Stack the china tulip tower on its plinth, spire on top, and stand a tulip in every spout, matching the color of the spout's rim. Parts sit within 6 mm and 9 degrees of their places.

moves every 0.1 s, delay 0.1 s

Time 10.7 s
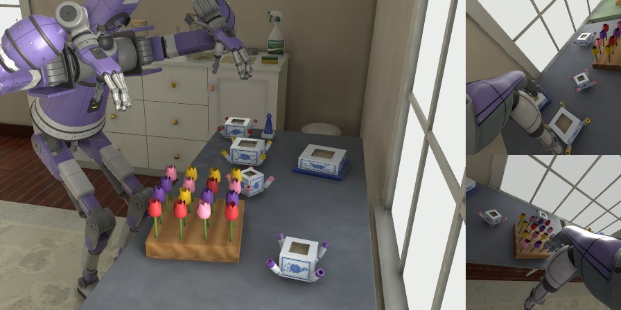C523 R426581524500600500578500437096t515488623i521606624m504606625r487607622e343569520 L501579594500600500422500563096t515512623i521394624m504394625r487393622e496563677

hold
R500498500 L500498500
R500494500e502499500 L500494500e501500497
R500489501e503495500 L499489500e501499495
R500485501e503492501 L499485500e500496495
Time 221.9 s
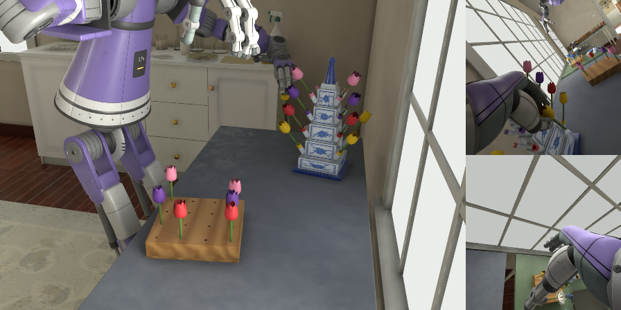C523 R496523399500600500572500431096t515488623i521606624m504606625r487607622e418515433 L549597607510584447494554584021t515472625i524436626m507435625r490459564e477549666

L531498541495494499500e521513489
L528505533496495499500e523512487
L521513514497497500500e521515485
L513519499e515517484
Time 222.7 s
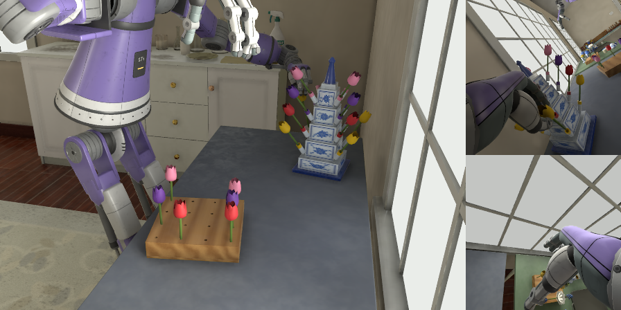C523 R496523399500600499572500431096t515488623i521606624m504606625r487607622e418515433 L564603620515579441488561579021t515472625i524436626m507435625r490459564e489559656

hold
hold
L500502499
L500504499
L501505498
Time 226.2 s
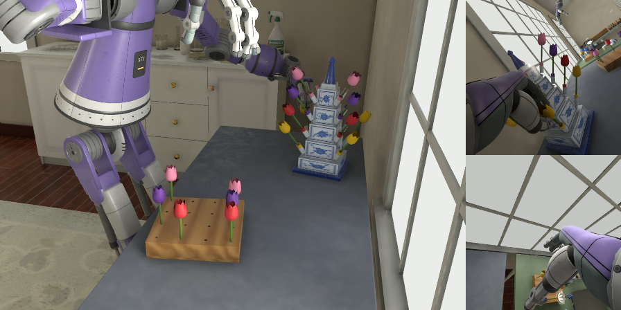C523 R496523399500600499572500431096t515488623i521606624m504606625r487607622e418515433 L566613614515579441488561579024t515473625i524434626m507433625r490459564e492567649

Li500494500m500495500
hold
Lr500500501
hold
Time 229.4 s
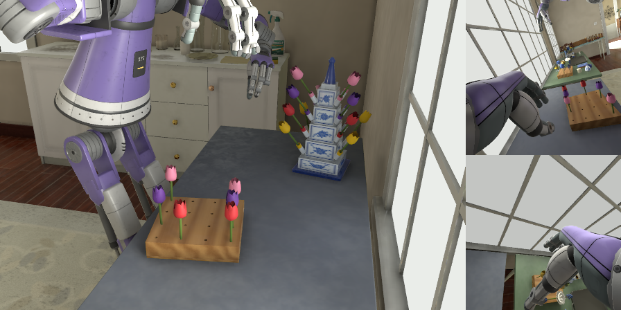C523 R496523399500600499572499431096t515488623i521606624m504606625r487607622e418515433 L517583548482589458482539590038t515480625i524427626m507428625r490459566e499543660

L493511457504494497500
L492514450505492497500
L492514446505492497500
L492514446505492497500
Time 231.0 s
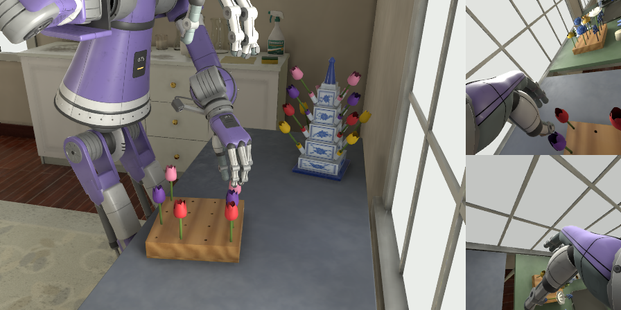C523 R496523399500600499572499431096t515488623i521606624m504606625r487607622e418515433 L501607463509598484451518585038t515480625i524427626m507428625r490459566e493583565

L501512495e505495496
hold
hold
hold
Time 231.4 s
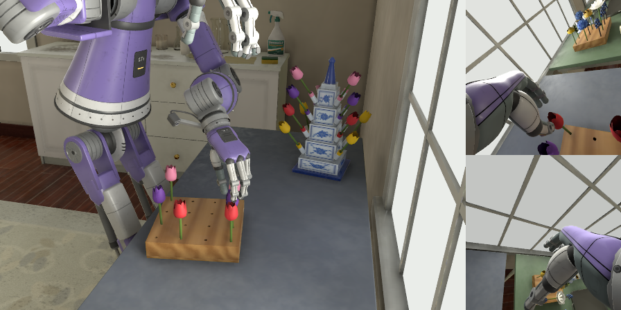C523 R496523399500600499572500431096t515488623i521606624m504606625r487607622e418515433 L501612459510598485449518584038t515480625i524427626m507428625r490459566e496580561

L501506500500500501500e503499501
L501512500e505498501
L501518500e506497501
L501521500e507496501
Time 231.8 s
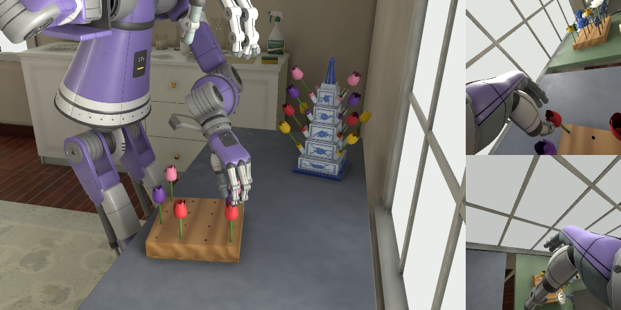C523 R496523399500600500572500431096t515488623i521606624m504606625r487607622e418515433 L501615459509598485449517584038t515480625i524427626m507428625r490459566e497579562

L501518500e506497500
L501513499e504497499
L500507499
L500502500
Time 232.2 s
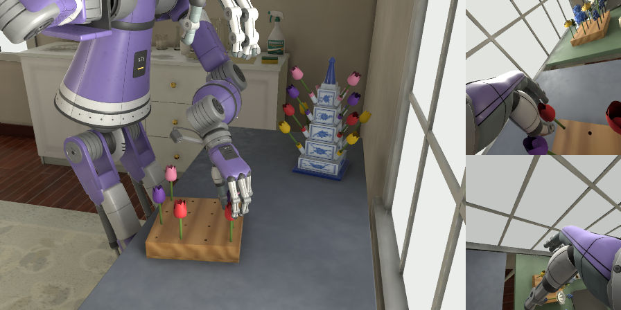C523 R496523399500600499572500431096t515488623i521606624m504606625r487607622e418515433 L502622459509598485449517584038t515480625i524427626m507428625r490459566e499578562

hold
Lt500495500i500504500m500503500
Lt500493500i500506500m500508500
Li500506499m500507500
Lt500494500i500506500
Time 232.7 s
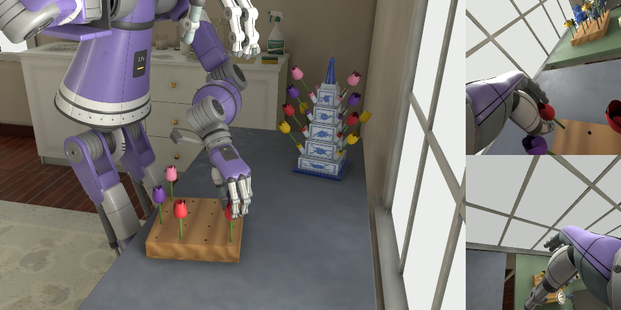C523 R496523399500600499572500431096t515488623i521606624m504606625r487607622e418515433 L502622459509598485449517584031t515476625i524430626m507431625r490459566e499578562

Lt500498500i500501500m499500500
Lt500498499r500500499
Lm500501500
Lt500497499i500502499m500503499
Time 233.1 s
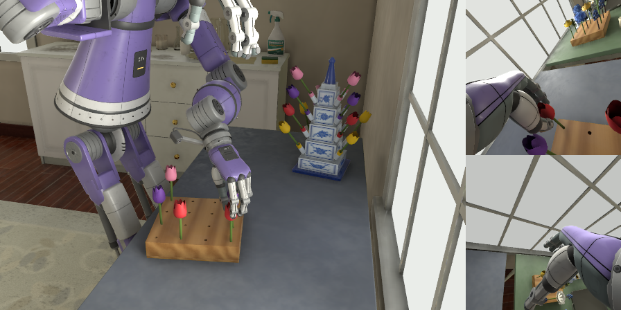C523 R496523399500600499572500431096t515488623i521606624m504606625r487607622e418515433 L502622459509598485449517584025t515473625i524433626m506433626r490459565e499578562

Li500503499r500500499
hold
L500499500m500501500
L500493500i500501500e508495499
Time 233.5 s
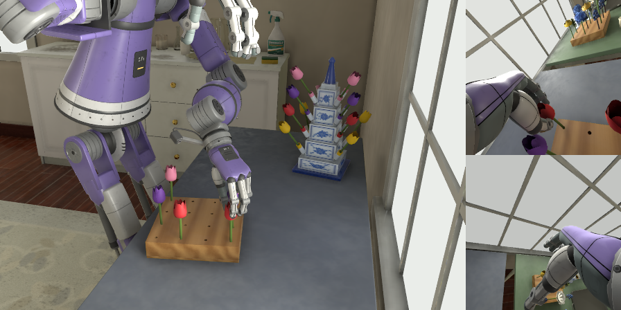C523 R496523399500600499572500431096t515488623i521606624m504606625r487607622e418515433 L502622459509598485449517584024t515473624i524434625m506435625r490459564e499578562

L500486500e515488497
L500478500e521482495
L501474500e519482495
L501478500
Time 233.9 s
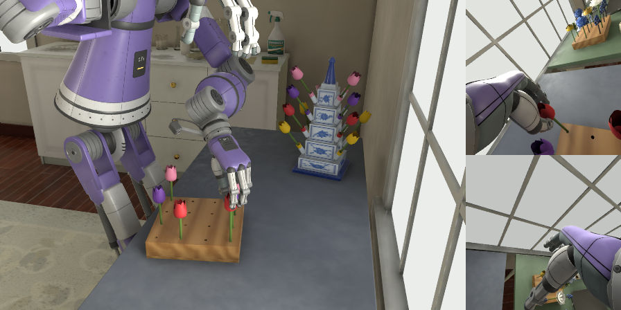C523 R496523399500600499572499431096t515488623i521606624m504606625r487607622e418515433 L502615459509598485449518584024t515473624i524434625m506434625r490459564e505573561

L500482500
L499491500
hold
L500500500
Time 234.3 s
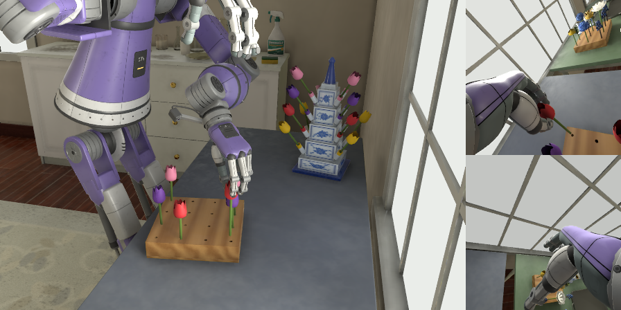C523 R496523399500600500572500431096t515488623i521606624m504606625r487607622e418515433 L502609459509598485449517584024t515473624i524434625m506434625r490459564e508570560

hold
L500499500
L502492502t501498500
L505484506500499501500
L514480516500496501500
L522479527500494502500
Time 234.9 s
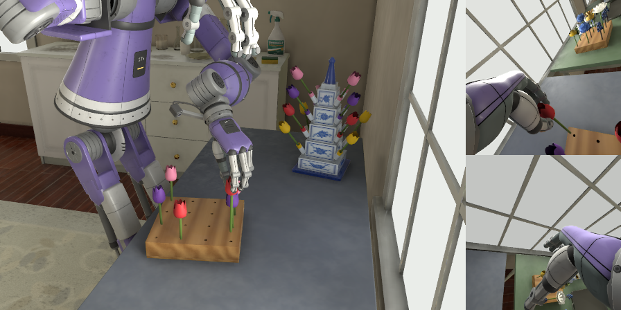C523 R496523399500600500572500431096t515488623i521606624m504606625r487607622e418515433 L503606460508599485449517584024t515473625i524434625m506434625r490459564e509569560

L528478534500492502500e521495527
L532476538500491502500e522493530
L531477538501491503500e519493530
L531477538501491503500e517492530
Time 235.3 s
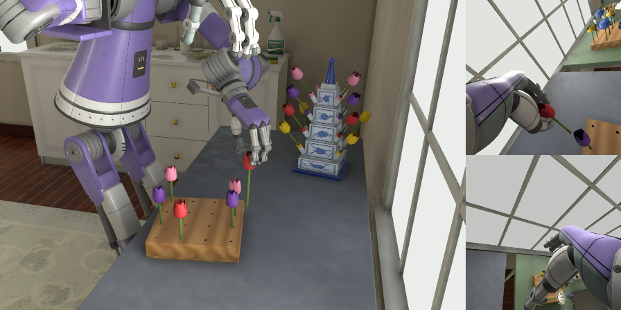C523 R496523399500600500572500431096t515488623i521606624m504606625r487607622e418515433 L514596474507599485439516578023t516473625i524434625m506435625r490459564e517568571

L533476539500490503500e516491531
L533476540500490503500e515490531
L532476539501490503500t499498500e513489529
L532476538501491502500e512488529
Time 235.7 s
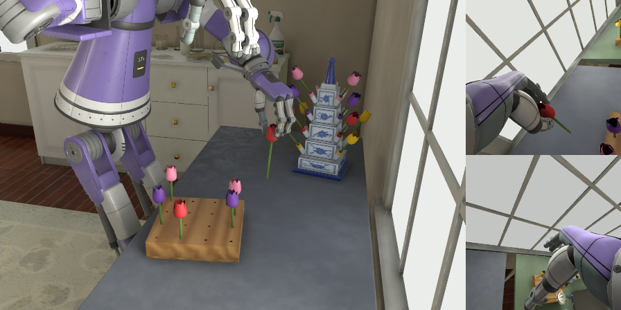C523 R496523399500600500572500431096t515488623i521606624m504606625r487607622e418515433 L527586490505599486428513569023t516473625i524434625m506435625r490459564e524564585

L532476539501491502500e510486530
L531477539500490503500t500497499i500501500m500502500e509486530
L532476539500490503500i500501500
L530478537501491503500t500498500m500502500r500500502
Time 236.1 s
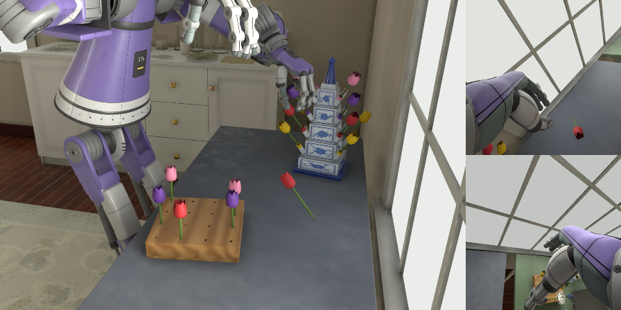C523 R496523399500600500572499431096t515488623i521606624m504606625r487607622e418515433 L541576507503599487419510558020t515471625i524435625m506435625r490459564e529559597

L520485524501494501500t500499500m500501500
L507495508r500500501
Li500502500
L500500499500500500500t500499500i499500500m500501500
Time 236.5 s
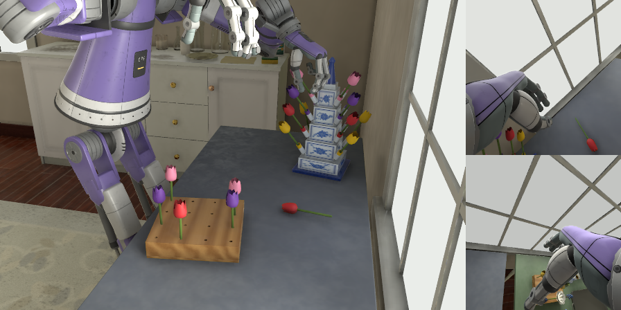C523 R496523399500600499572500431096t515488623i521606624m504606625r487607622e418515433 L549570517502599488414508551017t515469624i524436625m506437625r490459566e530555605

Li500499500r500500499
Lt500502500i500499500m500498500r500500501
L501503499500498500500t500508500i500494500m500492500r500500501
L501508497500495501500t500511500i500492500m500490500
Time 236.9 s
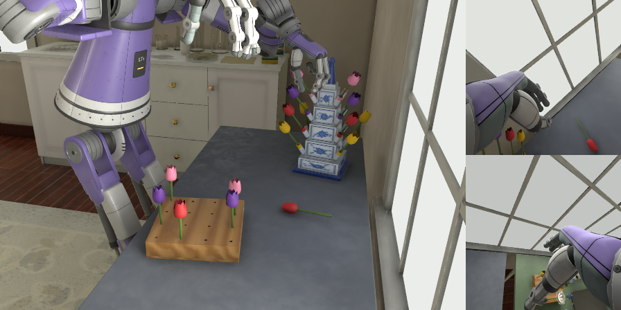C523 R496523399500600499572500431096t515488623i521606624m504606625r487607622e418515433 L550570517502599488414508550018t515469624i524436625m506437625r490459566e530555605

L502515494500490502500m500492500
L503522492500486503500
L504526490501484503500
L504527489501482503500
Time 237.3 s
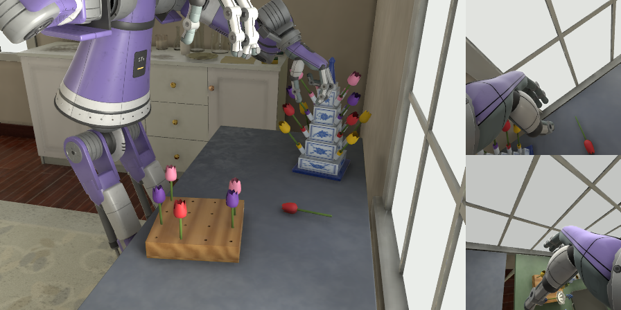C523 R496523399500600499572500431096t515488623i521606624m504606625r487607622e418515433 L551577514500599488407505536036t515479624i524428625m506427625r490459566e529558600

L504529489501481503500
L504529489500481503500
L504527490500481503500
L504528490500481503500
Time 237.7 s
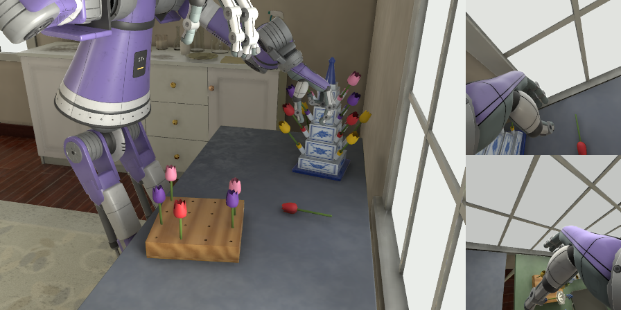C523 R496523399500600499572500431096t515488623i521606624m504606625r487607622e418515433 L552589509498599489400499509037t515479624i524428625m506427625r490459566e525564591

L504527490500481503500e491507477
L503527491500481503500e491505477
L502527492501481503500
L501527492501481504500
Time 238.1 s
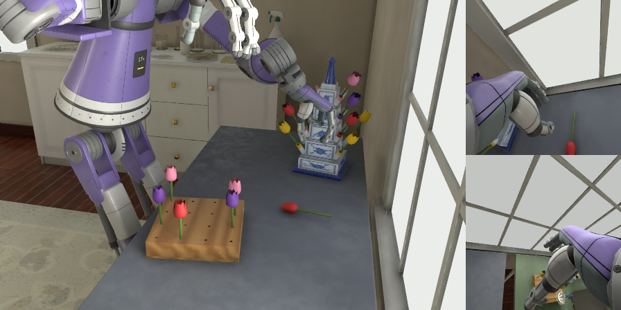C523 R496523399500600499572499431096t515488623i521606624m504606625r487607622e418515433 L554601505496599488402494481037t515479624i524428625m506427625r490459566e521567581

L501526493500481503500
L500527494500481503500
L498527495500481503500
L497525496500482503500
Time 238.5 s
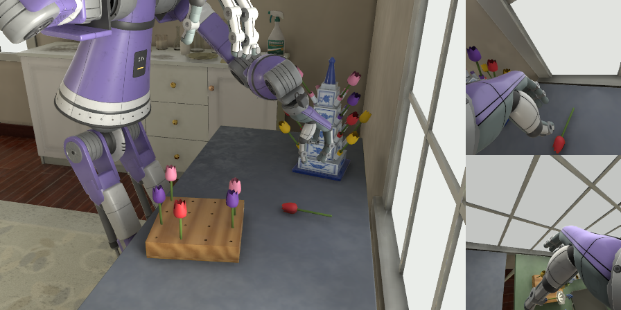C523 R496523399500600499572500431096t515488623i521606624m504606625r487607622e418515433 L554612503494599488412489454037t515479624i524428625m506427625r490459566e515569571

L494524499500481503500
L491523502501481503500
L486522506501481504500
L483520509500481504500e492505496
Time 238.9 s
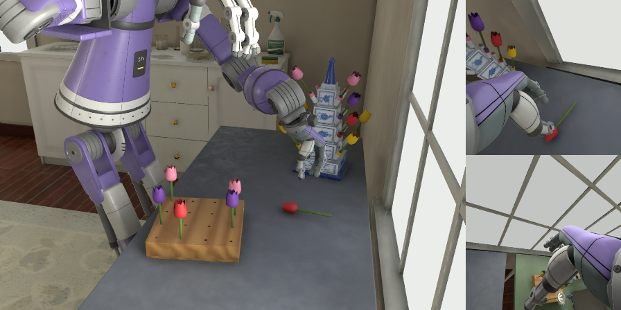C523 R496523399500600499572500431096t515488623i521606624m504606625r487607622e418515433 L551623502493599487428486432037t515479624i524428625m506427625r490459566e509570563

L481523512500482503500e496505501
L482527512500484503500e496505502
L486527509500488502500e497503501
L492523504500494501500e500500499
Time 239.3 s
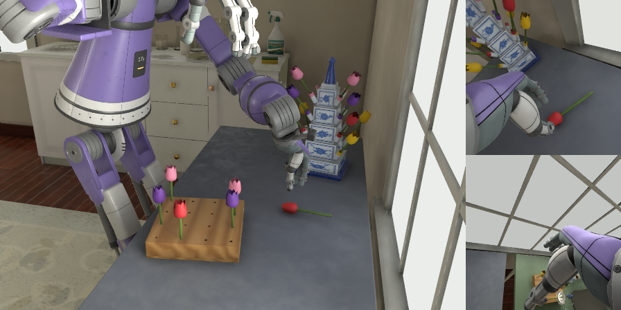C523 R496523399500600499572499431096t515488623i521606624m504606625r487607622e418515433 L543633507492598485449483416037t515479624i524428625m506427625r490459566e507573562

L498513502500498501500e501498498
L500505501e501499499
L500500500500500500500
hold
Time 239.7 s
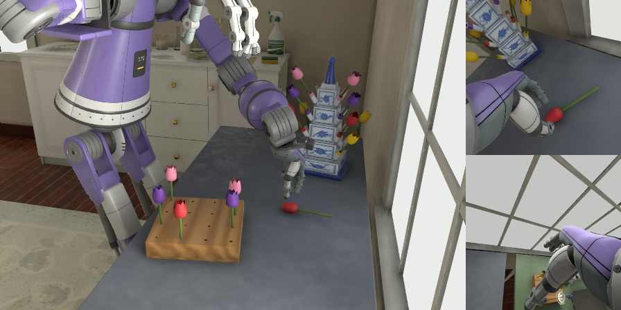C523 R496523399500600499572499431096t515488623i521606624m504606625r487607622e418515433 L542638508492598485452482414037t515479624i524428625m506427625r490459566e506572562

hold
hold
L501506500
L501512500e501498497
L500514500500501500500e502496496
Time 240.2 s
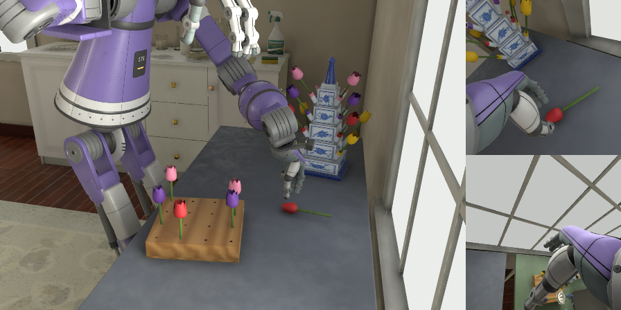C523 R496523399500600499572500431096t515488623i521606624m504606625r487607622e418515433 L542639508492598485452483414037t515479624i524428625m506427625r490459566e506573562

L501514500e502496496
L500514500e501496494
L500514501e500497494
L500511500e499497494
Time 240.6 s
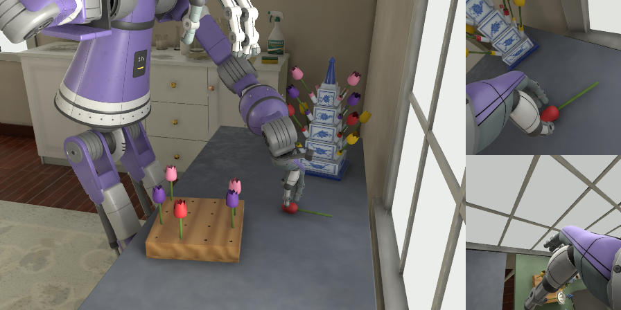C523 R496523399500600499572500431096t515488623i521606624m504606625r487607622e418515433 L542645508492599485451483414037t515479624i524428625m506427625r490459566e507571560

L500510500e498498495
L500506500e499499497
Le500500499
hold
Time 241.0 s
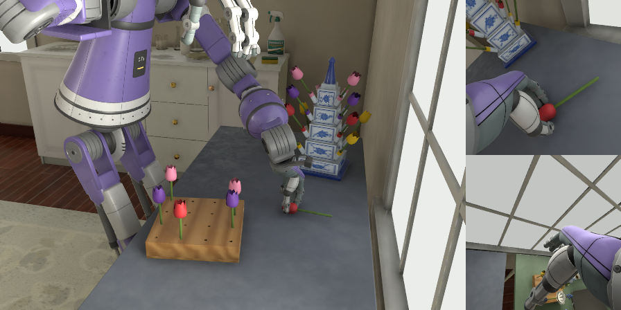C523 R496523399500600500572500431096t515488623i521606624m504606625r487607622e418515433 L542649508491598485451483414037t515479624i524428625m506427625r490459566e506570558

Lt500497500i500502500m500503500
Lt500492500i500508500m500508500
Lt500498500i500500501m500501500
Lt500497500i500501500m500501500r500500498
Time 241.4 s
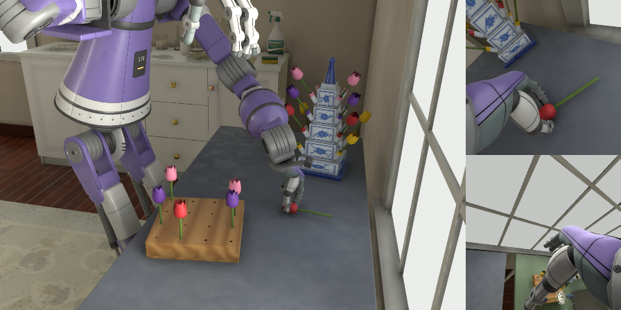C523 R496523399500600499572500431096t515488623i521606624m504606625r487607622e418515433 L542649508492598485451483414028t515475624i524432625m506432625r490459566e506570558

Lt500497500i500503500m500504500r500501500
Li500506500m500505500
Lt500496500i500505500m500505500r500500501
Lt500497499i500501499m500501499
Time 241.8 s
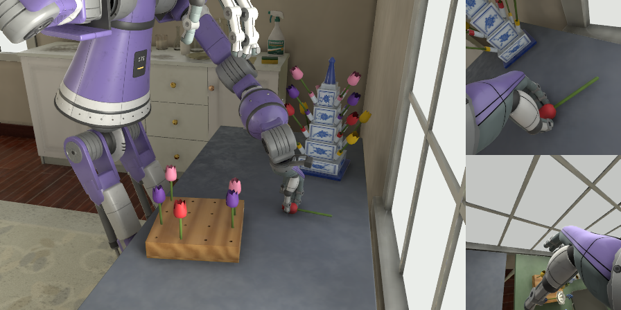C523 R496523399500600499572500431096t515488623i521606624m504606625r487607622e418515433 L542649508492599485451483414025t515474625i524434626m506434626r490460566e506570558

Lr500499498
Lr500500497
Lr500500497
hold
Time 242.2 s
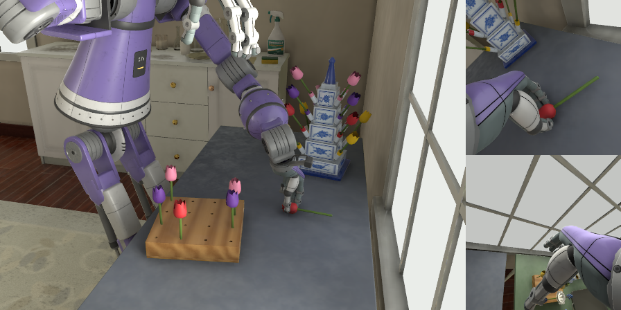C523 R496523399500600500572500431096t515488623i521606624m504606625r487607622e418515433 L542649508492598485451483414024t515473624i524434625m506434625r490460564e506570558

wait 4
L500499500
L500494500
L500489500
L500485500e511496507
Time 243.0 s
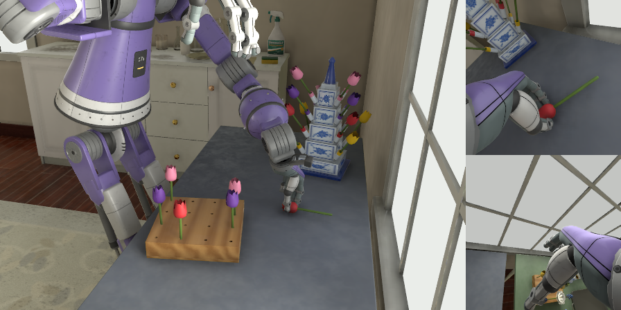C523 R496523399500600500572500431096t515488623i521606624m504606625r487607622e418515433 L542648508492598485451483414024t515473624i524434625m506434625r490460563e507570558

L500483500r500500499e512494507
L501482500e510496507
L500483500
L500485500
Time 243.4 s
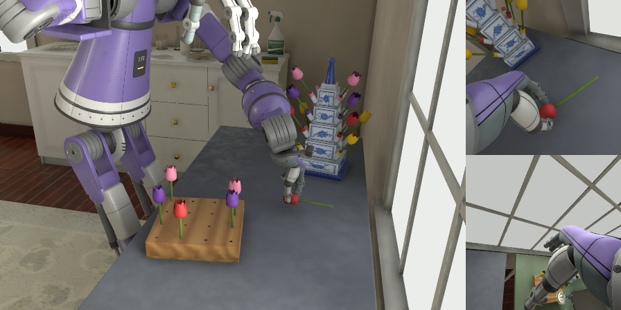C523 R496523399500600500572499431096t515488623i521606624m504606625r487607622e418515433 L542641508492599485451483414024t515472624i524434625m506434625r490460562e511569562

L500487500
L500493500
hold
hold
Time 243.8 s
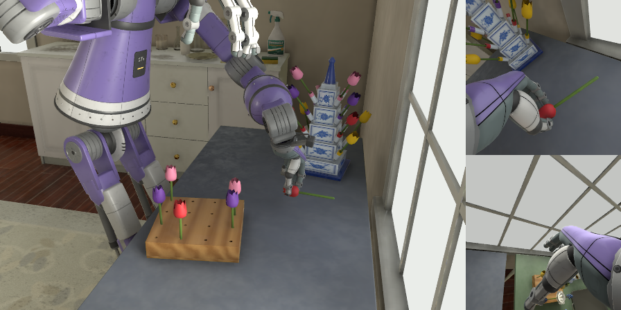C523 R496523399500600499572500431096t515488623i521606624m504606625r487607622e418515433 L542636508492598485451483414024t515472624i524434625m506434625r490460562e513568563

hold
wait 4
L499491500
L499480500
L500466500
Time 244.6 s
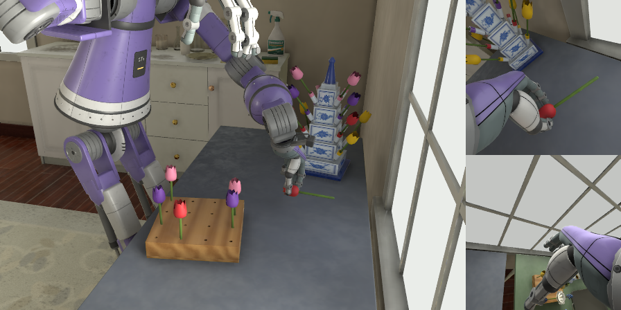C523 R496523399500600500572500431096t515488623i521606624m504606625r487607622e418515433 L542635508492599485451483414024t515472624i524434625m506434625r490460562e513568564

L501456500e515487506
L502448501e523476506
L504445504501501501500e533460508
L510448514503504501500e537450514
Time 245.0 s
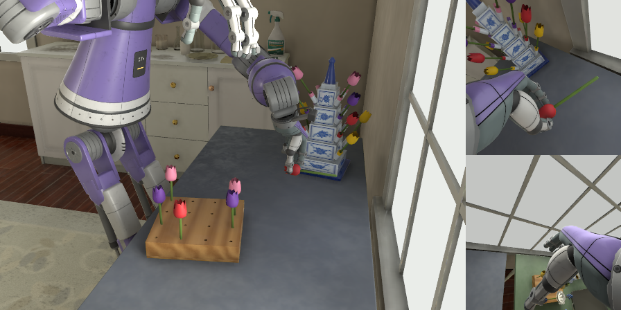C523 R496523399500600500572500431096t515488623i521606624m504606625r487607622e418515433 L542617508492598485451483415024t515472624i524434625m506434625r490460562e519562567

L516454524504506500500e534449521
L521459532505508500500e529451527
L524464536506510501500e523452530
L525466538507510501500e518451530
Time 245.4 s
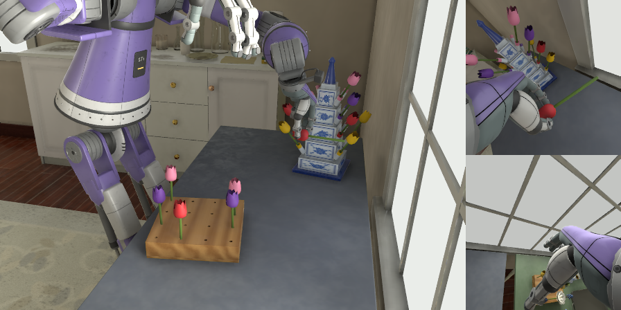C523 R496523399500600500572500431096t515488623i521606624m504606625r487607622e418515433 L548597517492599490444487418023t515472624i524434625m506434625r490460562e534542575

L526466538507510500500t501499500e514449530
L526466539507510500500e509449531
L525467538506510500500e504451529
L525466537506511500500m500501500e499452529
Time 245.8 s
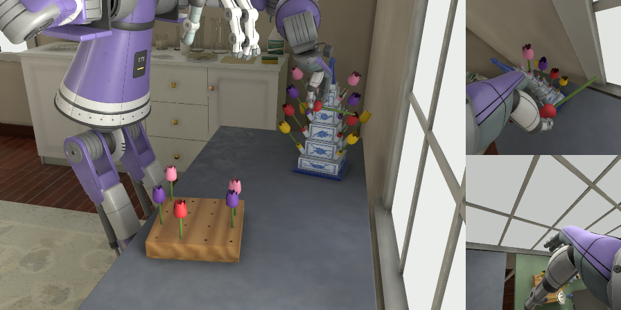C523 R496523399500600500572500431096t515488623i521606624m504606625r487607622e418515433 L559583534491600501432495427024t516472624i524434625m506434625r490460562e540521588

L525467539507511500500t500498500e496459530
L525466538506510500500e494470531
L524468538506510500500
L525467537506511500500
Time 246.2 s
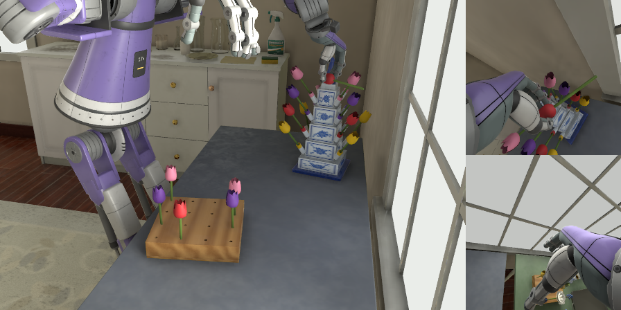C523 R496523399500600500572500431096t515488623i521606624m504606625r487607622e418515433 L570569550492599511421501438023t516472624i524434625m506434625r490460562e539504601

L525467538507511500500i500501500
L525466538507511499500
L524467538507511499500t499498499e489487528
L524467538506510499500m500502500
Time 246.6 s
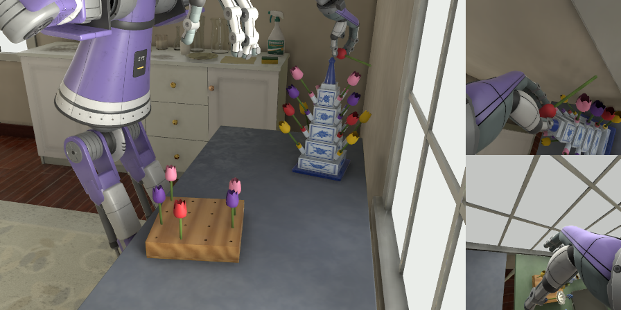C523 R496523399500600500572500431096t515488623i521606624m504606625r487607622e418515433 L582553569496597522412507454023t516472624i524434625m506434625r490460562e534497618

L525467538506510499500
L524467538507511499500t500499500
L522470540508512499500
L517476541510513497500m500501499
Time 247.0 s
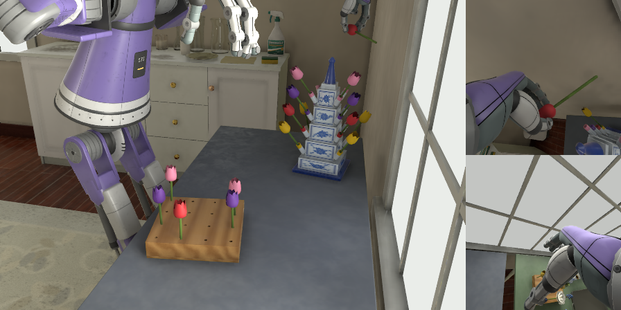C523 R496523399500600500572499431096t515488623i521606624m504606625r487607622e418515433 L592540583500595530406511467023t515472624i524434625m506435625r490460562e530495626

L511485539512513494500t500498500i500501500
L502496534513512493500
L495505529513512492500
L489514523513511491500
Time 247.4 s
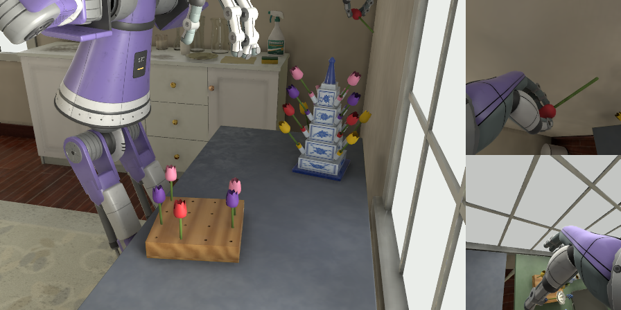C523 R496523399500600500572500431096t515488623i521606624m504606625r487607622e418515433 L597533600514589544403521487023t515472624i524434625m506435625r490460562e524498639

L484521519513511490500
L480526515513510489500
L478529513513509489500
L475533511513509489500
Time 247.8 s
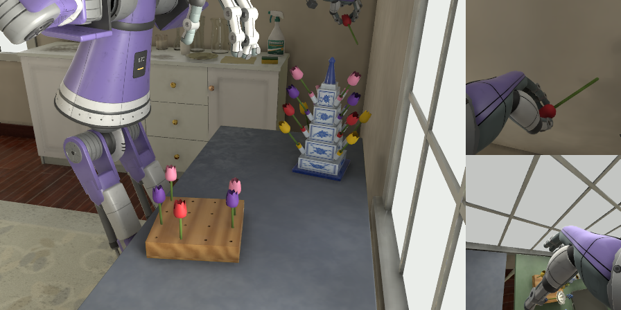C523 R496523399500600500572500431096t515488623i521606624m504606625r487607622e418515433 L592540609534575556407536508022t515472624i524434625m506435625r490460562e517508651

L474534509513509488500
L474535509513508488500
L474535509513508488500i500501500
L474534509513509488500
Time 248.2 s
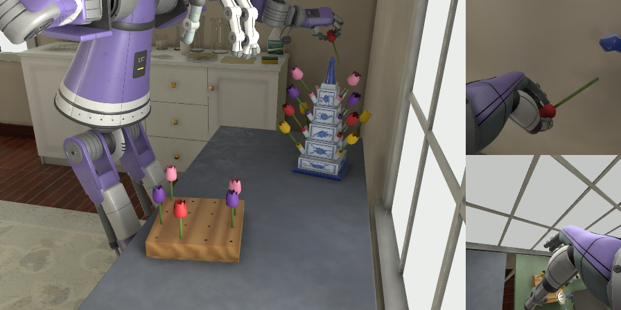C523 R496523399500600500572500431096t515488623i521606624m504606625r487607622e418515433 L582554614554556563417548528022t515472624i524434625m506435625r490460562e509519659

L474535509513509488500
L474535509513508488500
L474536509513509488500e510508491
L475538507512509489500t500498500e509520490
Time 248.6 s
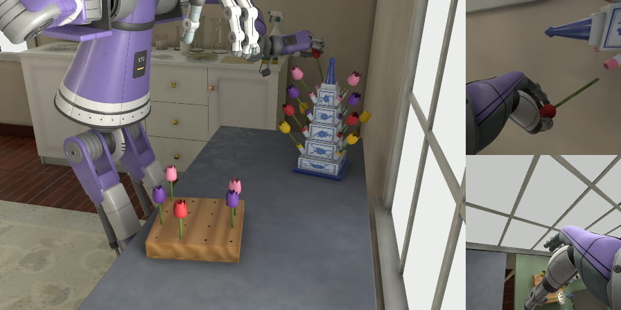C523 R496523399500600499572499431096t515488623i521606624m504606625r487607622e418515433 L571568618570533564431554548022t515472624i524435625m506435625r490460562e506523660

L477541504512508490500e511529487
L482542498509506492500m500502500e513534483
L488541493506504495500t500497499i499502500e512536481
L497528491e507526486
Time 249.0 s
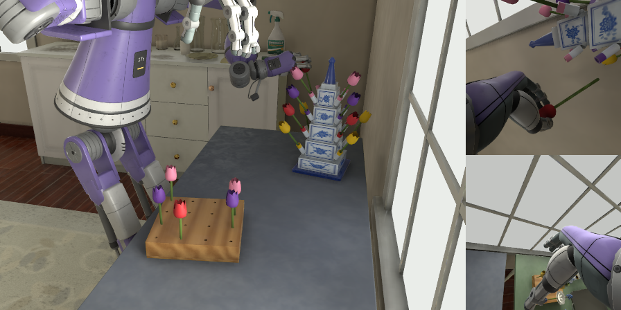C523 R496522399501600499572499431096t515488623i521606624m504606625r487607622e418515433 L563582619580512559445556563022t515472625i524435625m506435625r490460562e511532655

L502515492501500500500e504514492
L501508496
L500503499
hold
